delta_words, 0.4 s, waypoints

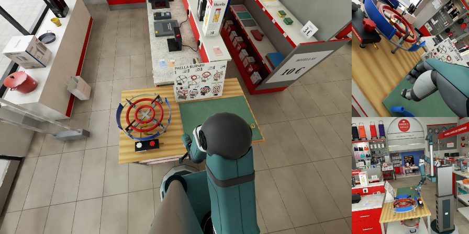R 69 808 173, 10 99 2, -34 1 94, 28, tips 15 25 125, 21 68 125, 4 68 125. Base. Head 77 66. Camera 921, 0 91 41, 100 0 0

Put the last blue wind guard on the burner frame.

R left 1 near 1 tipaway 0 open 1t500500500i500500500m500500500 B500500458 E498500
